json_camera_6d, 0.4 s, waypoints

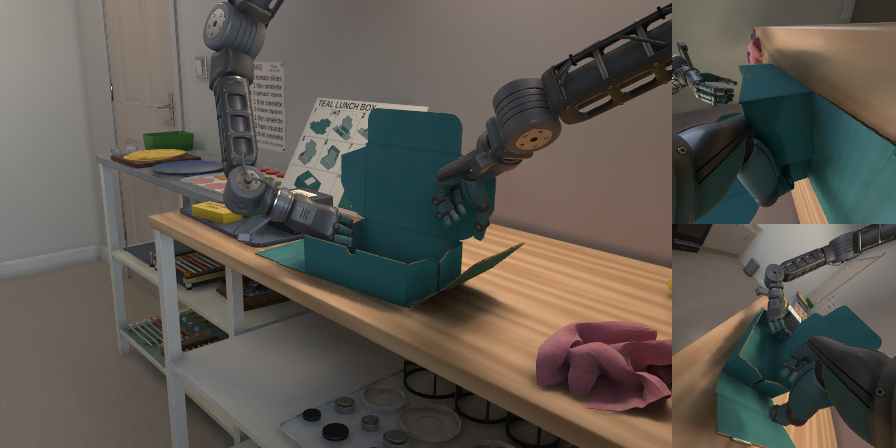R 195 1 952, 14 85 50, -58 -34 74, 45, tips 15 17 124, 21 77 125, 4 77 125, -12 77 121. L 24 33 1202, 65 31 70, -68 -19 71, 0, tips 18 -37 106, 19 -51 107, 6 -45 63, -10 -43 56. Base. Camera 1250, 0 -96 -27
{"right": {"position": [0.195, 0.001, 0.952], "rotation": [-0.802, 0.396, -0.447, -0.579, -0.336, 0.743], "gripper": 0.045, "thumb": [0.015, 0.017, 0.124], "index": [0.021, 0.077, 0.125], "middle": [0.004, 0.077, 0.125], "ring": [-0.012, 0.077, 0.121]}, "left": {"position": [0.024, 0.033, 1.202], "rotation": [-0.352, 0.932, -0.088, -0.678, -0.189, 0.710], "gripper": 0.000, "thumb": [0.018, -0.037, 0.106], "index": [0.019, -0.051, 0.107], "middle": [0.006, -0.045, 0.063], "ring": [-0.010, -0.043, 0.056]}, "base": [0.000, 0.000, 0.000]}

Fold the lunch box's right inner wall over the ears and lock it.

{"right": {"position": [0.255, 0.033, 0.903], "rotation": [-0.883, 0.407, -0.235, -0.447, -0.574, 0.686], "gripper": 0.045, "thumb": [0.015, 0.016, 0.124], "index": [0.021, 0.076, 0.125], "middle": [0.004, 0.076, 0.125], "ring": [-0.012, 0.078, 0.121]}, "left": {"position": [0.023, 0.037, 1.204], "rotation": [-0.319, 0.946, -0.047, -0.680, -0.194, 0.707], "gripper": 0.000, "thumb": [0.019, -0.049, 0.099], "index": [0.021, -0.041, 0.101], "middle": [0.006, -0.045, 0.063], "ring": [-0.010, -0.043, 0.056]}, "base": [0.000, 0.000, 0.001]}
